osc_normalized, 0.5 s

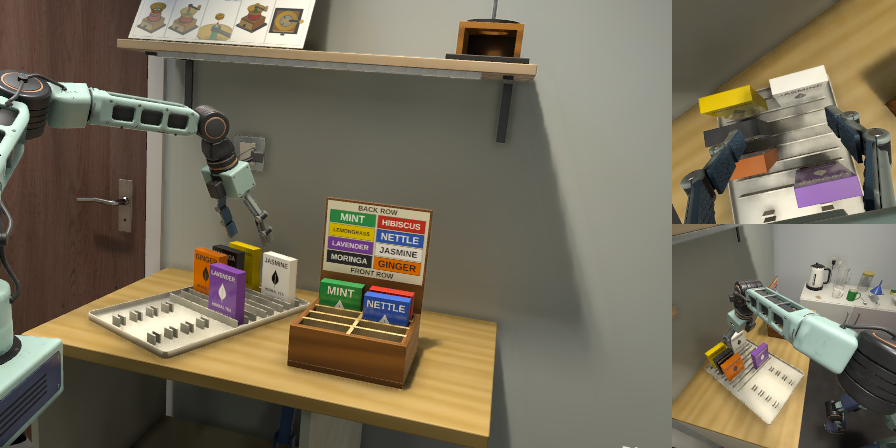R 679 -257 178, 36 -27 -89, -59 -81 1, 102. Base. Camera -654 -468 503, 98 1 -21, 3 -100 8

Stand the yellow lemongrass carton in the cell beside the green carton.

[0.538, 0.204, -0.055, -0.014, 0.000, -0.008, -0.48, 0.000, 0.000, 0.000]
